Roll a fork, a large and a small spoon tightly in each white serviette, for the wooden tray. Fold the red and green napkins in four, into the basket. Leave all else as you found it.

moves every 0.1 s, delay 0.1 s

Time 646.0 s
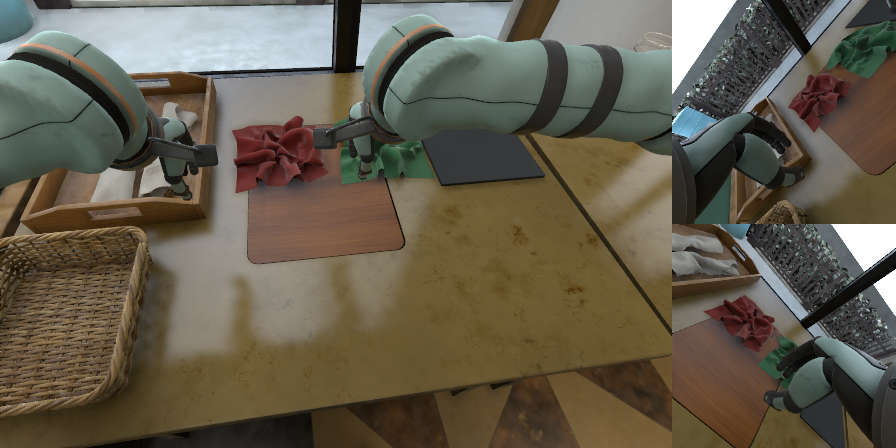C554 R517579336500600500484500599029t513518604i518561606m503560605e595537303 L461579324500600500516500401030t513482604i518439605m504440605e398551271 E491539

E526512
E537517
E532515
hold
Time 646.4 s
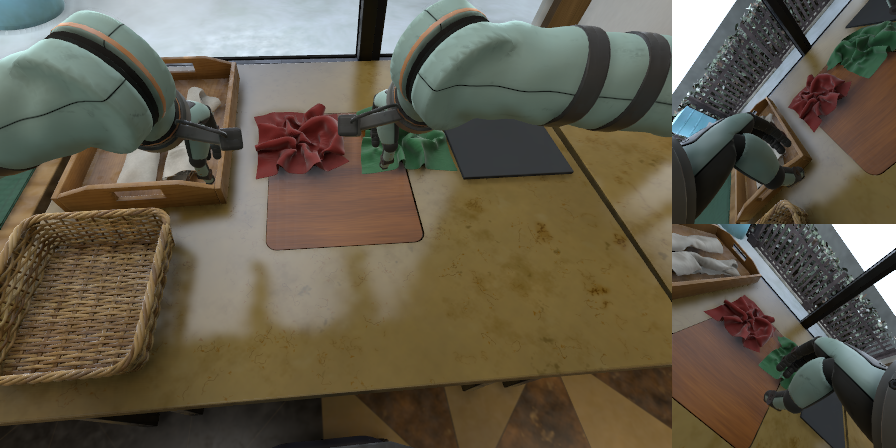C557 R528579335500600500495500600029t513518604i518561606m503560605e602537295 L471579329500600500506500400030t513482604i518439605m504440605e402550282 E497542

hold
hold
hold
hold
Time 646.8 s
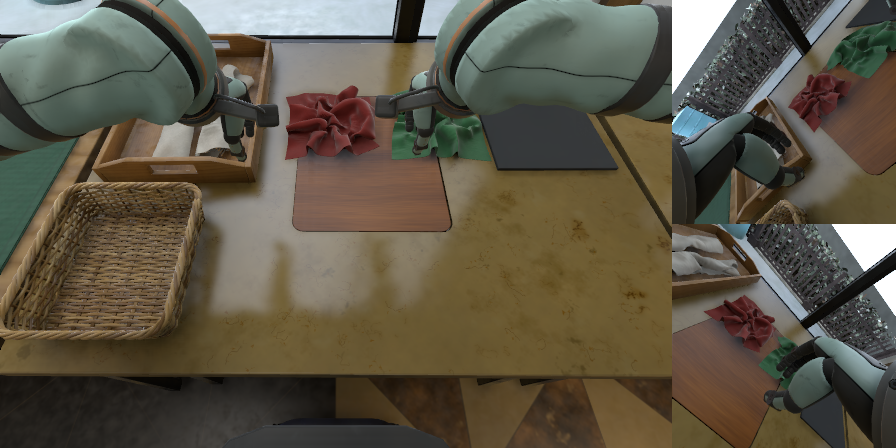C558 R532578334500600500499500600029t513518604i518561606m503560605e605536291 L475578331500600500502500400030t513482604i518439605m504440605e405550287 E500543

hold
R499504508500497500500t500501500i500498499m500499500 L502504508500501500500t500499500i500501500m500501500
R497510517500494500500m500500501 L505510518t500497500
R497513521500493500500t500505500i500496500m500499500 L506513523501501500500t500493499i500504499m500502499
R497513521501494500500t500503500m500497500 L506513523501502500500t500499500i500501500m500501500
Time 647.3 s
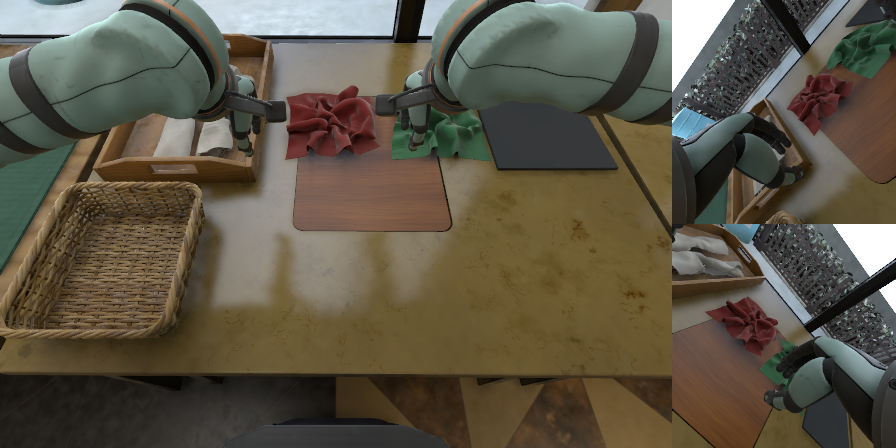C558 R531582341500600500492500600027t513520604i518558605m503560606e604541292 L476582338499600500500500400026t513479604i518441605m504441605e408554289 E500543

R496511520501494500500t500503500i500499500m500498499 L506512521501502500500t500502500m500499500
R497511519501493500500t500500501i500499500m500498500 L505512521501502500500m500499501
R497512519500493501500t500502500i500498500m500499500 L505511521
R497512520500493501500t500507498i500495499m500498499 L506511521501501499500
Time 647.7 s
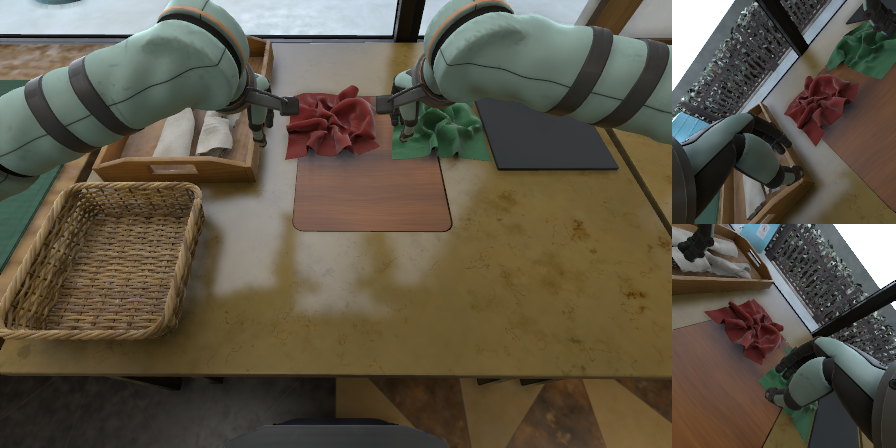C558 R530588350500600500482500598022t513522605i518556605m503557605e601547293 L479588348499600501498501400028t513481604i518441605m504440605e413560290 E500543

R497512520501493500500t500499500i500501500m500499500 L506512522501502499500
R496511519501494500500t500498500i500502500 L505513521501502500500
R496511515501494500500t500496501 L504513516
R496512510501494500500 L503513511501501500500
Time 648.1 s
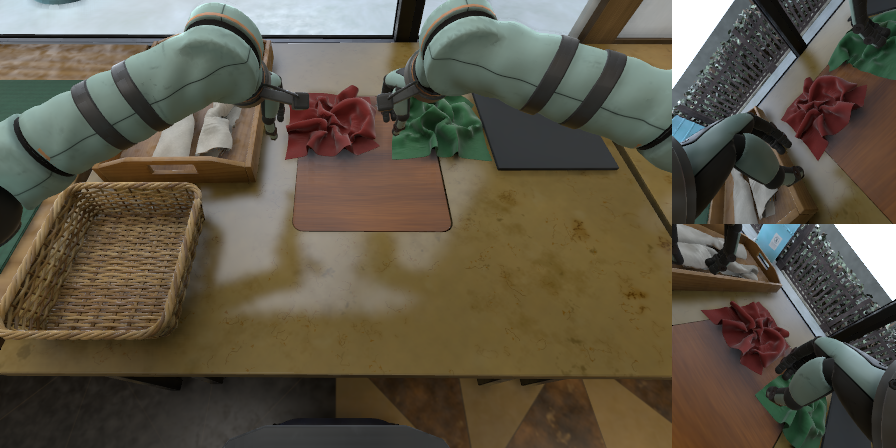C558 R528594358500600500472500596021t513523604i518556605m503557605e597552295 L481595357500600501496501400028t513481604i518441605m504440606e418563292 E500543

R497512508501495500500 L502512510
R497512508500495500500 L501512510501501499500
R497512509500495500500 L502513509
R496511509501494501500 L502513509501501500500
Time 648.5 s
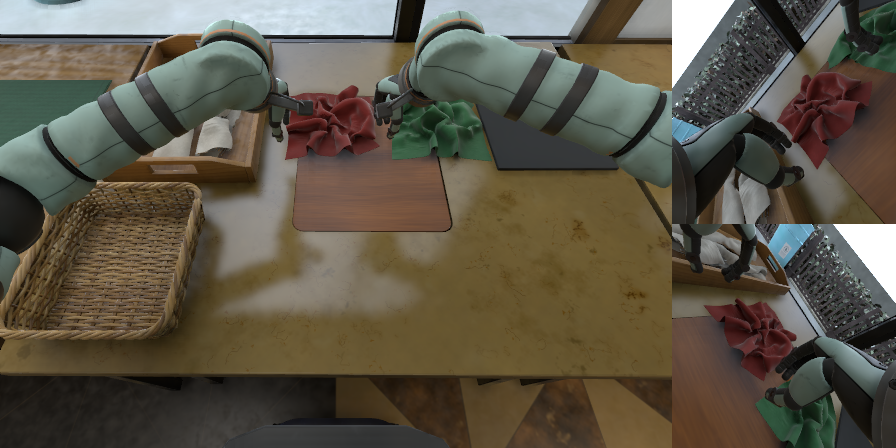C558 R526600363500600500464500593022t513522604i518557605m503556605e594556296 L482601362500600502494502400028t513481604i518441605m504440606e421567292 E500543

R497511508501494501500 L502513509
R497512508500495500500 L502513509501501500500
R497512508500495500500 L502513509501501500500
R496511508500495500500 L501512509501501500500
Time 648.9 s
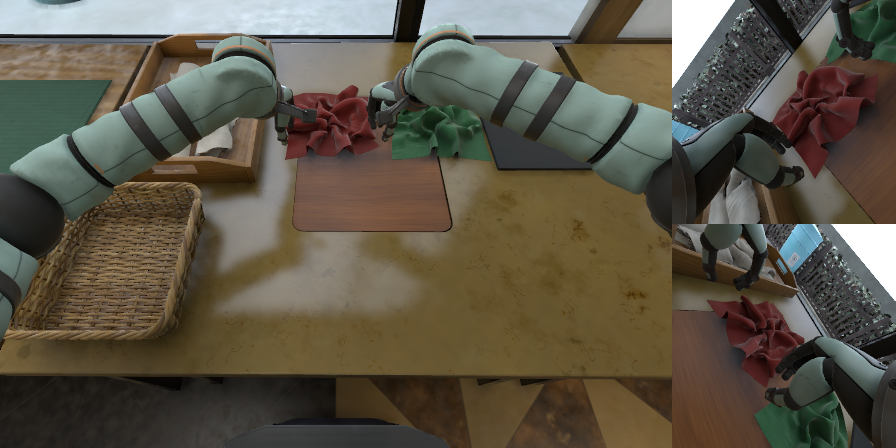C558 R525606367500600500456500590022t513522604i518557605m503556605e591560296 L483608366500600502493502400028t513481604i518441605m504440606e424569292 E500543

L500506505
R499500500501499500500
hold
hold
